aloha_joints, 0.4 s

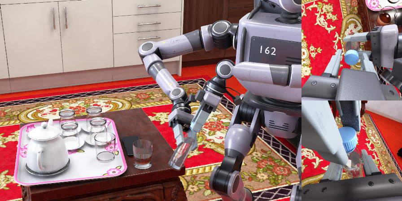R joints 51 65 -79 116 4 -21 -143, 507 -204 164, 77 48 -41, 63 -62 47, 47. L joints 88 -14 -88 64 -109 69 -167, 481 -184 227, 33 -31 -89, -89 -40 -19, 49. Torso joints 188. Camera 1750 272 908, -82 -40 -41, -44 90 1
[1.532, -0.248, -1.541, 1.119, -1.907, 1.207, -2.915, 0.52, 0.884, 1.137, -1.372, 2.023, 0.066, -0.373, -2.503, 0.50, 0.188]

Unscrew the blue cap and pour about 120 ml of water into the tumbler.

[1.532, -0.244, -1.541, 1.128, -1.912, 1.202, -2.908, 0.03, 0.883, 1.138, -1.370, 2.024, 0.063, -0.374, -2.503, 0.45, 0.188]
